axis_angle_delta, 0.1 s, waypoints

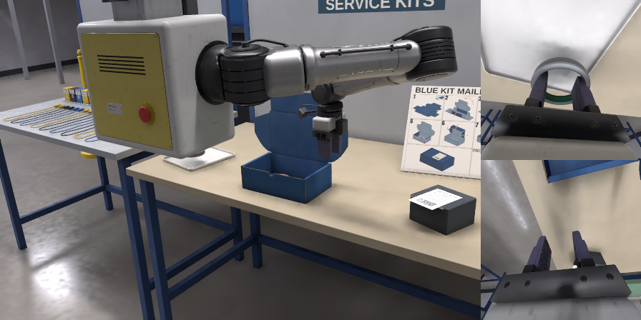R 417 -198 980, 0 0 -100, 100 0 0, 39. L 490 430 861, 0 0 -100, 1 -100 0, 43. Base. Camera -694 -838 1416, 71 62 -33, 64 -77 -7

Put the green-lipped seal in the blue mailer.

right position: -0.1 0.0 -0.1; rotation: -0.79 0.35 -0.49 0.3
left position: 0.2 -4.3 5.4; rotation: 0.21 -0.20 0.96 0.5; gripper: 5.2
base: 0.0 0.0 0.0
